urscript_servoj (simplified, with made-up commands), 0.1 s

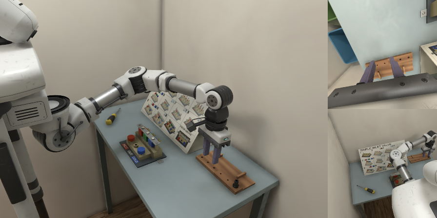R joints -16 106 85 93 73 95 105, 686 -279 118, -1 0 -100, 5 100 0, 40. Torso joints 545. Base. Camera 208 -750 646, 46 75 -47, 86 -51 1
servoj([-0.2873, 1.8418, 1.4754, 1.6256, 1.2810, 1.6508, 1.8313])
rq_move(162)
set_torso([0.545])
set_base([0.000, 0.000, 0.0000])

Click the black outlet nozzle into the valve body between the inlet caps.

servoj([-0.1414, 1.8306, 1.5336, 1.4324, 1.3121, 1.6391, 1.7670])
set_base([0.000, 0.000, -0.0001])
